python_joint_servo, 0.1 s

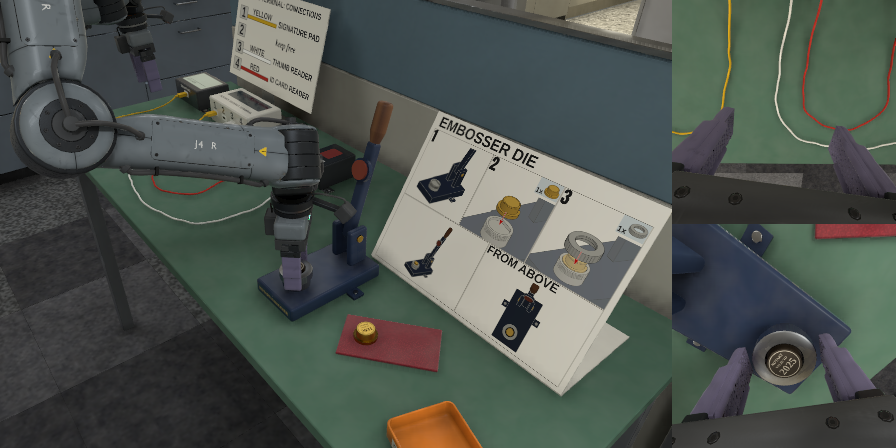R joints -19 28 5 93 -63 -58 -78, 271 -377 59, 0 0 -100, -62 -78 0, 67. L joints -28 -1 2 127 42 -96 134, 260 294 195, 7 -7 -99, -3 -100 7, 94. Torso joints 652. Base. Camera -87 -1030 655, 46 69 -56, 83 -56 0
right.servo_j([-0.324, 0.489, 0.085, 1.620, -1.106, -1.016, -1.354])
right.gripper.move(0.067)
left.servo_j([-0.495, -0.022, 0.042, 2.218, 0.738, -1.684, 2.338])
left.gripper.move(0.094)
torso.move(0.652)
base.move(0.000, 0.000, 0.000)

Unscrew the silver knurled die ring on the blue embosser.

right.servo_j([-0.330, 0.354, 0.221, 1.618, -1.095, -1.114, -1.079])
